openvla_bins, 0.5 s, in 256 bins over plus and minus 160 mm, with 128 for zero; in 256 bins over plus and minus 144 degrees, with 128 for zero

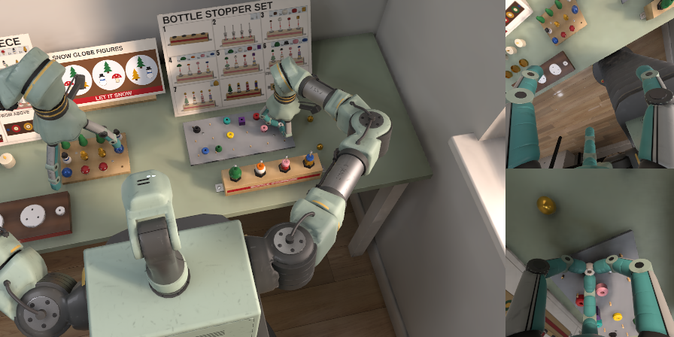R 80 -124 1547, -3 47 88, -67 65 -37, 13, tips 0 -15 132, 12 7 133, -12 7 132. L -360 -38 1074, -3 47 88, 98 -18 13, 142, tips 0 82 147, 71 -41 147, -71 -41 147. Base. Camera 1315, 3 -47 -88

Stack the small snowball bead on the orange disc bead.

126 124 106 128 128 128 0 128 128 128 128 128 128 128 128 128 128 128 128 128 128 128 255 128 128 128 128 128 128 128 128 128 128 128 128
